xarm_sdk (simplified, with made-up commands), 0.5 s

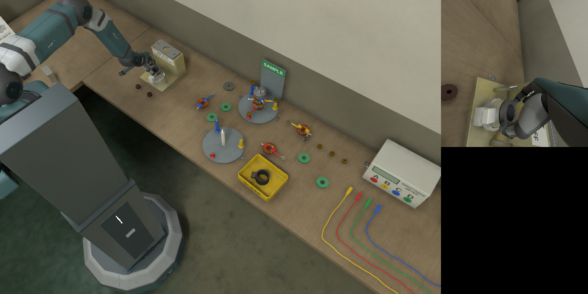R 254 -583 70, -29 -32 -90, 76 -65 0, 29, tips 15 17 124, 16 76 125, 6 45 62. Base. Camera -831 28 1279, 39 -35 -85, -73 -68 -5
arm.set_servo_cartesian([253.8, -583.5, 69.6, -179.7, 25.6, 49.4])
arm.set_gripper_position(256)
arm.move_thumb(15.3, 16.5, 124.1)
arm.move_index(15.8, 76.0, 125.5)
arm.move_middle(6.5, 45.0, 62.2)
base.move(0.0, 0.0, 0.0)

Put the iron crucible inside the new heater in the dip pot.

arm.set_servo_cartesian([253.7, -583.5, 69.4, -179.7, 25.7, 49.4])
arm.set_gripper_position(401)
arm.move_thumb(15.0, 4.5, 124.3)
arm.move_index(15.5, 88.0, 125.7)
arm.move_middle(6.5, 44.0, 66.7)
